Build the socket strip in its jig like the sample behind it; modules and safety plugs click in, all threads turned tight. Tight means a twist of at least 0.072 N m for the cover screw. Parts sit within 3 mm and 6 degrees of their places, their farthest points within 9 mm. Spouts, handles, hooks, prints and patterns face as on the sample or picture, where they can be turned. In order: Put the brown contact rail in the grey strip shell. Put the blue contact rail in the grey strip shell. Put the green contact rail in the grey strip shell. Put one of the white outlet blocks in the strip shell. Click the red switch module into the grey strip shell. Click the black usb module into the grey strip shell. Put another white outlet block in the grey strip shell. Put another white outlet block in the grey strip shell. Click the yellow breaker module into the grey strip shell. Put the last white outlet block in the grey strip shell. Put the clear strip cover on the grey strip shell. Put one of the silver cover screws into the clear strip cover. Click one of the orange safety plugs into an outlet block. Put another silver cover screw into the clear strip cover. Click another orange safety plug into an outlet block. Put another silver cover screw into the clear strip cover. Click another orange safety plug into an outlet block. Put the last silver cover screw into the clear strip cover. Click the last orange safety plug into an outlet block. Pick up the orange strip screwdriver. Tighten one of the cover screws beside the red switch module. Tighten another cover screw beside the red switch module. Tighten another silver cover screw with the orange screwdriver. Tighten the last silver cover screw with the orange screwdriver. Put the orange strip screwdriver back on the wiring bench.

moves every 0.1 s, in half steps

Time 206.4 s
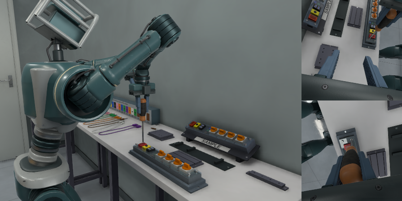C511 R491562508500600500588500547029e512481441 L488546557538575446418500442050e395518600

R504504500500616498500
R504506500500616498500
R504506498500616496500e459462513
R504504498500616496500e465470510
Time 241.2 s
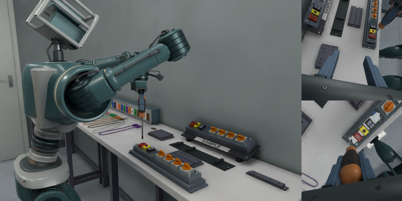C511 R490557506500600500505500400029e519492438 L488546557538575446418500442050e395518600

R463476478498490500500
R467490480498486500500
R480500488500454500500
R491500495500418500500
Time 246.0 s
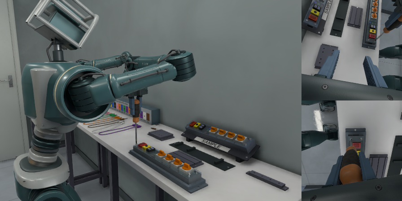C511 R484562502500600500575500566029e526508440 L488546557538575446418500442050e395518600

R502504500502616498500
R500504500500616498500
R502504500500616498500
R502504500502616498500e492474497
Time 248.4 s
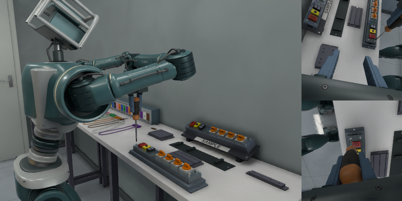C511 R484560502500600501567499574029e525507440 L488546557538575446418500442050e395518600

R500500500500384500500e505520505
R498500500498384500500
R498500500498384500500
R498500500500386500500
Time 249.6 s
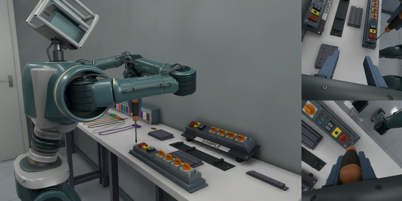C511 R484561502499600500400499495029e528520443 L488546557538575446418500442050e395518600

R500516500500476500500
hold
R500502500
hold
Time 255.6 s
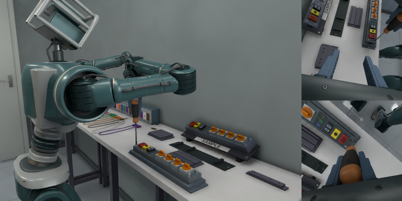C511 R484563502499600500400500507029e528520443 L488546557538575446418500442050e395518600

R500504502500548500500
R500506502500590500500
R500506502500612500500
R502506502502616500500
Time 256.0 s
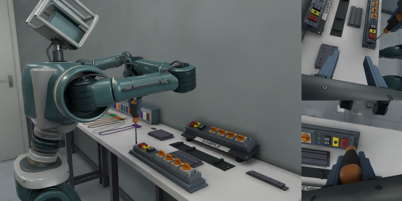C511 R484563502500600500423500564029e527518443 L488546557538575446418500442050e395518600

R502506502502618502500e499484490
R502506502502618502500
R502506502502618500500
R502506502502618500500e497480492
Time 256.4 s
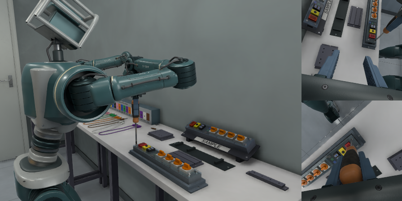C511 R484563502499600500495500600029e527514441 L488546557538575446418500442050e395518600

R502506502502618500500
R502506502502618500500
R502506502502618500500
R502506500502618498500
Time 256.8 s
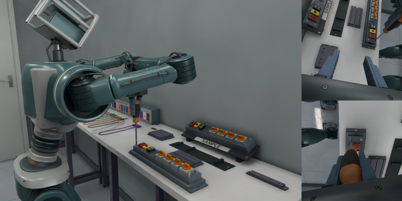C511 R484563502499600500571501570029e526510440 L488546557538575446418500442050e395518600

R502506500502618498500e495478495
R502506500502618498500
R502506500502618498500
R502506500502618498500e492476497
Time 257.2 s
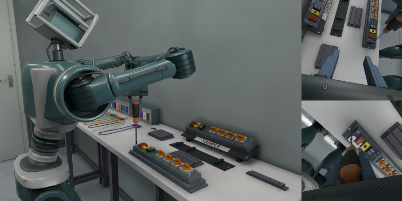C511 R484563502500600500600500494029e525506439 L488546557538575446418500442050e395518600

R502506500502618498500
R502506500500618498500
R502506500500616498500
R502506498500616498500e490472497
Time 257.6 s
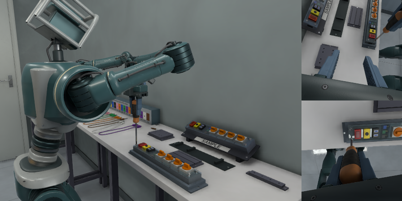C511 R484563502499600500563500422029e524502439 L488546557538575446418500442050e395518600

R500506498500618496500
R500504498500610496500
R502494500
R504484500498502498500
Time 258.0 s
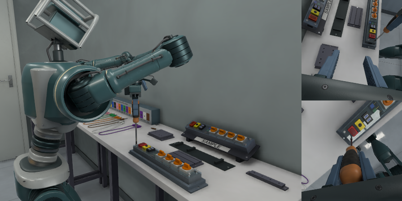C511 R484562502500600500511500401029e522497438 L488546557538575446418500442050e395518600

R504482500498444498500
R500490500500406500500
R500498502500390500500
R502500502500384500500e508520501
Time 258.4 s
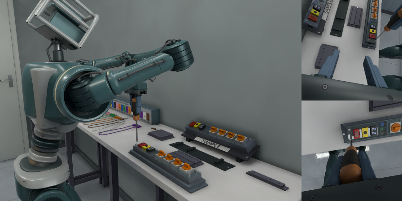C511 R484560502501600500571499429029e523500438 L488546557538575446418500442050e395518600

R500500502500384502500
R500500502500386502500
R500502502500386500500
R500500502500384500500
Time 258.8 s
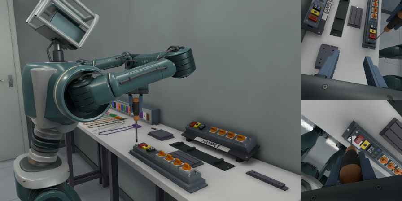C511 R485560502500600501600500505029e525505439 L488546557538575446418500442050e395518600

R498500502500384500500e505518505
R498500502500386500500
R498500500500384500500
R498500500500384500500
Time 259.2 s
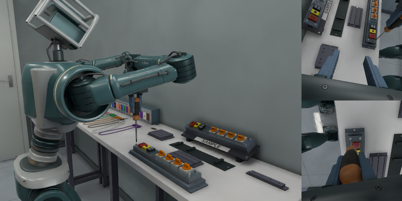C511 R484560503500600501563499578029e526510440 L488546557538575446418500442050e395518600

R500500500500384500500
R498500500498386500500e503516508
R498498500498386500500
R498498500500386500500
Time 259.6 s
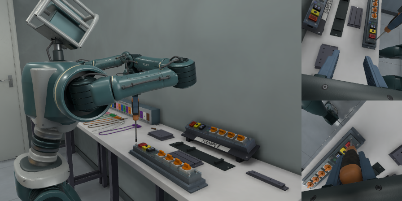C511 R484560503499600500485500599029e527514441 L488546557538575446418500442050e395518600

R498500500500384500500
R498500500500384500500e501516508
R500500498500384500500
R500500498500386500500
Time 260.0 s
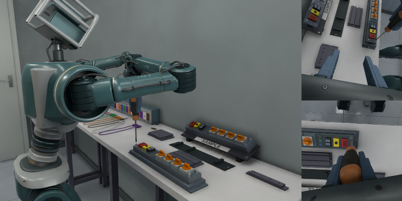C511 R484560502499600500416499554029e527518443 L488546557538575446418500442050e395518600

R500500498500386500500
R500502500500390500500e500512504
R500512500500416498500
R500522498500450498500
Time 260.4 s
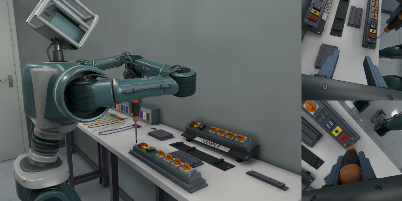C511 R484562502500600500401500489029e528522444 L488546557538575446418500442050e395518600

R498518498500476500500
R500506500
hold
hold
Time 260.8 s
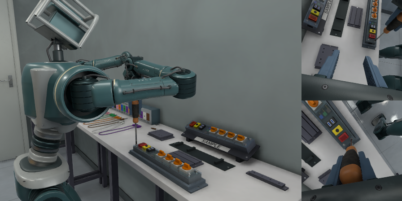C511 R484563502500600500402500483029e528523444 L488546557538575446418500442050e395518600

R500504502500548500500
R500506502500594500500
R500506502500614500500
R500506502502616502500
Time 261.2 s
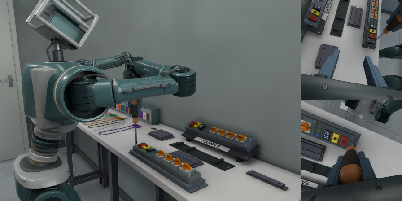C511 R484563502500600499410500543029e528522444 L488546557538575446418500442050e395518600

R502506502502618502500e499482490
R502506502502618500500
R500506502502618500500
R502506502502618500500
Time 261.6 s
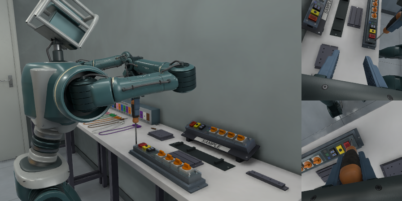C511 R484563502500600500472500596029e527518442 L488546557538575446418500442050e395518600

R502506502502618500500
R502506500502620500500
R502506500502618500500e499478488
R502506500502618500500
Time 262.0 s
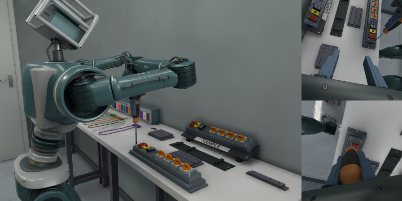C511 R484563502500600500553500585029e527514441 L488546557538575446418500442050e395518600

R502506500502618500500
R502506500502616498500
R502506500502618498500
R502506500502618498500
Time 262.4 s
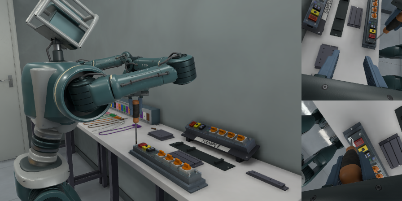C511 R484563502500600500598500518029e526511440 L488546557538575446418500442050e395518600

R502506500502618498500e494476497
R502506500500618498500
R502506500500618498500
R502506500500618498500
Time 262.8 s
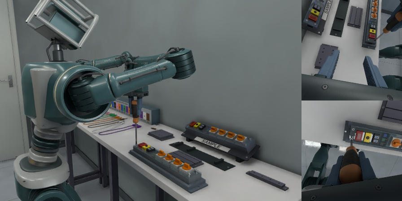C511 R484563502500600500580500439029e525506440 L488546557538575446418500442050e395518600

R502506498500618498500
R502506498500620498500e490472499
R502506498500618498500
R500504500500608498500
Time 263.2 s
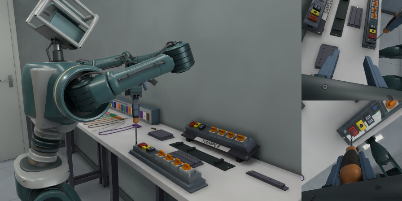C511 R484563502500600500509500400029e524501439 L488546557538575446418500442050e395518600

R500494500
R502484500498502498500
R502482500498444498500
R500492500500406500500
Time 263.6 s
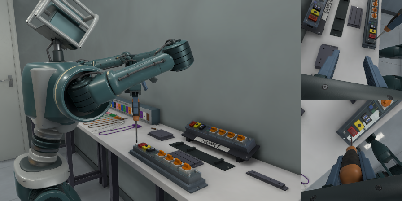C511 R484560502501600499519499402029e523500439 L488546557538575446418500442050e395518600

R502498500500390500500
R502500502500386500500e508520501
R500500502500384500500
R500500502500384500500
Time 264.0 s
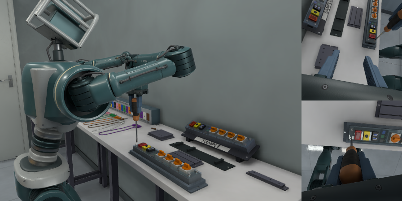C511 R484561502501600500585499448029e525505439 L488546557538575446418500442050e395518600

R500500502500386500500
R500500500498386500500
R500500500498384500500e504518503
R500500502500384500500
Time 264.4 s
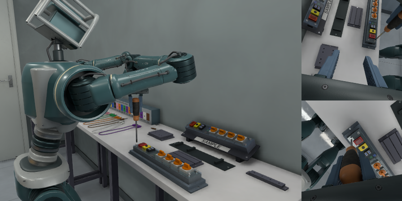C511 R484561502501600500596499529029e526510440 L488546557538575446418500442050e395518600

R500500502500384500500
R498500502500386500500
R498500502498384500500
R498498500498384500500e503518506
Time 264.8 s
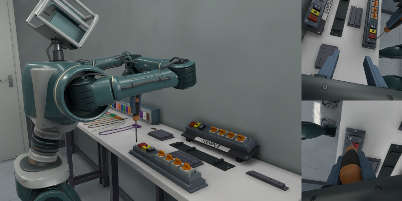C511 R484561503500600500543500590029e527515442 L488546557538575446418500442050e395518600

R498498500500386500500
R500500500500386500500
R500500500500384500500e502514502
R498500500498384500500
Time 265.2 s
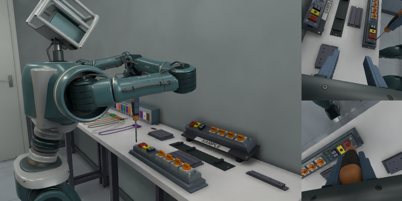C511 R484560503499600501461499592029e527518442 L488546557538575446418500442050e395518600

R498500498498384500500
R498500498500386500500e500510504
R500500498500386500500e500490496
R500502500500390500500
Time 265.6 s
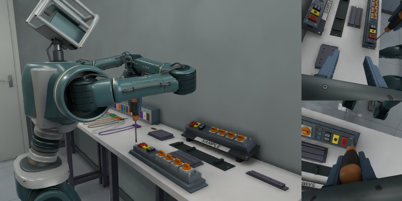C511 R484561502499600500406499534029e527520443 L488546557538575446418500442050e395518600

R500512500500418500500
R500522500500450500500
R500516498500476500500
R500506500
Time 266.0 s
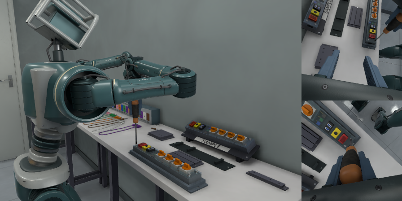C511 R484563502500600500400500501029e528522443 L488546557538575446418500442050e395518600

hold
hold
R500506500500548500500e500488496
R500506502500594500500
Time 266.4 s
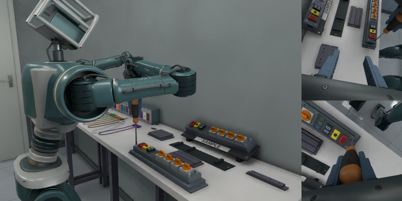C511 R484563502500600500403500522029e528521443 L488546557538575446418500442050e395518600

R500506502500616500500
R500506502500616500500
R500506502502616500500
R502506502502618500500e499484492
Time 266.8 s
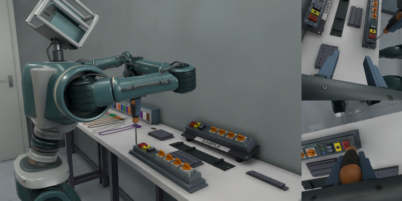C511 R484563503500600500450500587029e527518443 L488546557538575446418500442050e395518600

R502506502502618502500
R502506500502618500500
R502506500502618500500e497482492
R502506500502618500500
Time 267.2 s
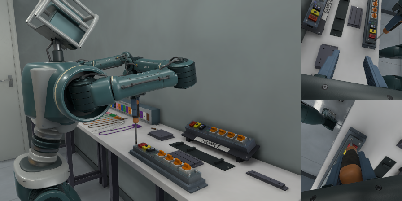C511 R484563502500600500531500595029e527514441 L488546557538575446418500442050e395518600

R502506500502618500500
R502506500502618500500
R502506500502618498500e496480497
R502506500502618498500
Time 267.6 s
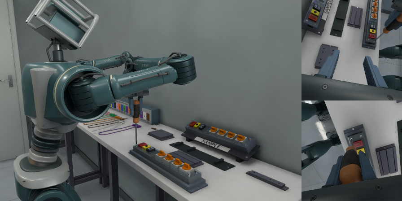C511 R484563502500600500591500541029e526511440 L488545557538575446418500442050e395518600

R502506500502618498500
R502506500502618498500e494478497
R502506500502618498500
R502506500500618498500
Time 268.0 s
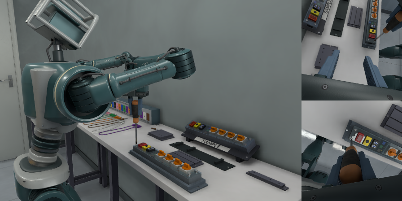C511 R484563502500600500591500459029e525506439 L488546557538575446418500442050e395518600

R502506500500618498500
R502506500500618498500e492472499
R502506500500618498500
R500506498500618496500
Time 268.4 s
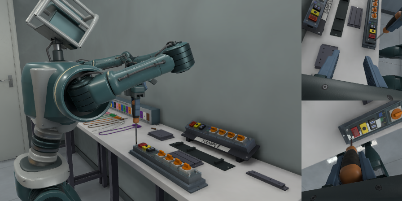C511 R484563502499600500531500405029e524501439 L488545557538575446418500442050e395518600

R500506500500618496500
R502504500500608498500
R502494500
R502484498498502498500
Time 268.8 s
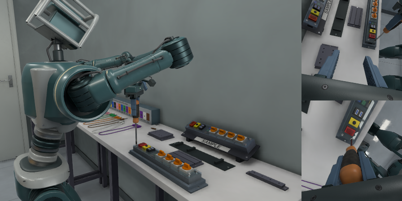C511 R484562502500600500476500403029e522498438 L488546557538575446418500442050e395518600

R502482500498444498500e500498500
R502492502500406500500e506512499
R502498500500390500500
R502500500500386500500
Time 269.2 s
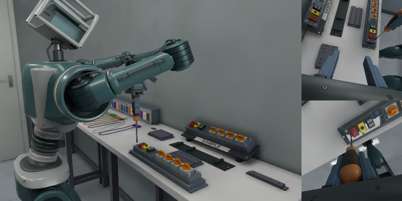C511 R484561502501600500541499409029e523500439 L488546557538575446418500442050e395518600

R500500500500384500500
R500500502500384500500
R500500502500386500500
R502500502498386500500e506518501
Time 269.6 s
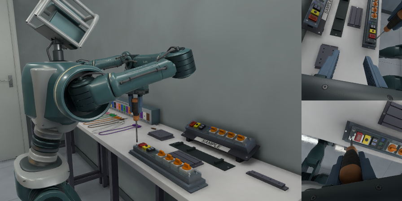C511 R484561502501600501595499470029e525506439 L488546557538575446418500442050e395518600

R500500502498384500500
R498500502500386500500
R498500502500386502500
R500500500500384500500
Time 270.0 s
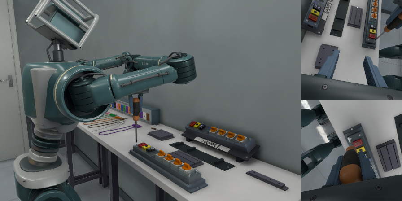C511 R484561502500600501587500550029e526510440 L488546557538575446418500442050e395518600

R500500500500384500500e502516504
R498500500500386500500
R498498502498386500500
R498500502498384500500
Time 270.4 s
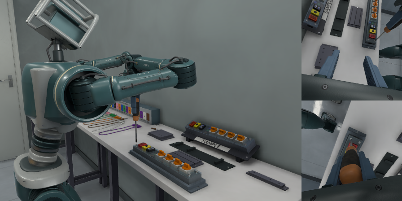C511 R484561503500600500521500598029e527514441 L488546557538575446418500442050e395518600

R500500500500384500500
R498500500500384500500e502514504
R498500498500384500500
R498500500500386500500
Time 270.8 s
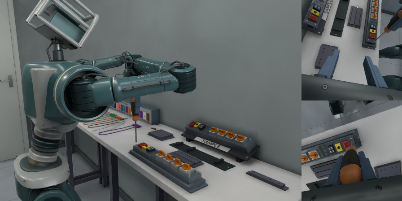C511 R484561503499600500441499581029e527518443 L488546557538575446418500442050e395518600

R500500500500386500500
R500500500500390500500
R498512498498416500500
R498522498498450498500
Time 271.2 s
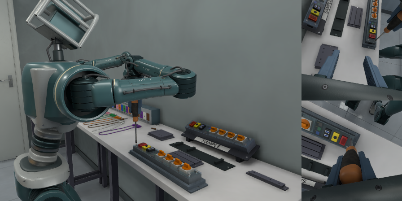C511 R484562502499600499403499525029e528523444 L488546557538575446418500442050e395518600

R500518500500478500500
R500506500500492500500
hold
hold
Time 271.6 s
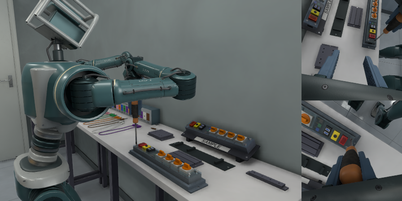C511 R484563502500600499402500519029e528524444 L488546557538575446418500442050e395518600

R502504500500548500500e501488492
R502504500502594500500
R502504500502616500500
R502506502500618500500
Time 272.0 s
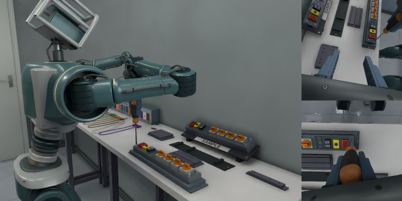C511 R484563502500600500432500573029e528521443 L488546557538575446418500442050e395518600

R502506502500618500500
R502506500502616500500
R502506500502618500500e499482490
R502506500502618500500
